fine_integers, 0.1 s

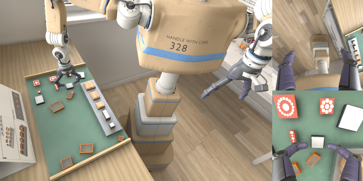R -20 -578 27, 0 0 -100, -38 92 0, 48, tips 0 -33 130, 0 32 131. L 345 37 386, 0 0 -100, 0 -100 0, 126, tips 0 75 146, 0 -74 147. Base. Camera 670 -359 767, -66 17 -74, 10 98 15
-1965,-57806,2673,-6163,30791,-55,4768,0,-3258,13000,0,3169,13058,34539,3661,38551,-31396,-7,48,12610,0,7455,14602,0,-7402,14656,0,0,0

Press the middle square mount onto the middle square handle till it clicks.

-1932,-57788,2438,-6157,30792,-67,4734,0,-3197,13005,0,3135,13031,34516,3623,38570,-31391,-4,43,12610,0,7455,14602,0,-7402,14656,5,4,1
